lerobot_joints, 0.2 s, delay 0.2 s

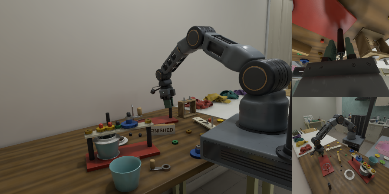R joints 15 54 72 -5 61 -31, 583 -154 94, -14 -5 -99, 32 -95 0, 28. Torso joints 575. Base. Camera -107 691 365, 71 -68 -19, -70 -71 -6
{"j1.pos": 14.8, "j2.pos": 53.6, "j3.pos": 72.0, "j4.pos": -5.3, "j5.pos": 61.5, "j6.pos": -30.6, "grip.pos": 29, "t1.pos": 575.3, "forward.pos": 0.0, "left.pos": 0.0, "turn_left.pos": 0.0}

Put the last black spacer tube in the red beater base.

{"j1.pos": 14.8, "j2.pos": 50.1, "j3.pos": 71.8, "j4.pos": -5.1, "j5.pos": 65.0, "j6.pos": -31.0, "grip.pos": 29, "t1.pos": 575.4, "forward.pos": 0.0, "left.pos": 0.0, "turn_left.pos": 0.0}
